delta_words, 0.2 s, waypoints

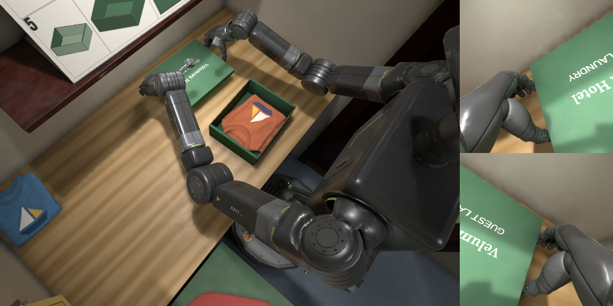R -8 795 729, -3 100 -3, -69 0 72, 77, tips 13 2 125, 19 93 125, 4 95 125, -12 97 121, -27 97 106. L -199 795 519, 3 100 4, 78 0 -63, 79, tips 12 -1 125, 20 -93 125, 4 -95 125, -13 -96 122, -27 -97 106. Base. Camera 857, 6 93 36, 100 -6 0

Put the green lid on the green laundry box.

R right 8 up 17 near 9 ccw 1 open 3t502498500i501501500m500500500r500500500l500499500 L right 12 up 17 near 6 cw 1 open 1t503500500i501499500m500501500r500500500 B500500500
